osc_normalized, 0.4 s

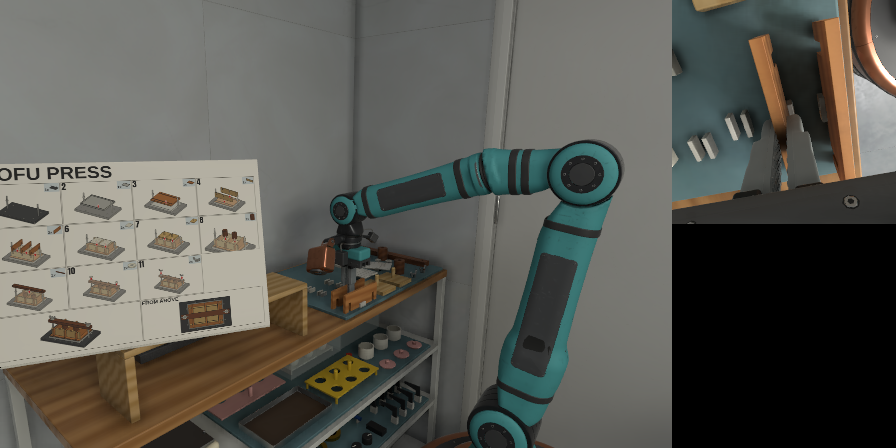R 487 101 50, 0 0 -100, -99 -15 0, 7. Base. Camera -340 890 489, 73 -65 -22, -66 -75 1

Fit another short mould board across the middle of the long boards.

[0.039, 0.105, 0.319, -0.001, 0.004, 0.154, 1.00, 0.000, 0.000, 0.000]
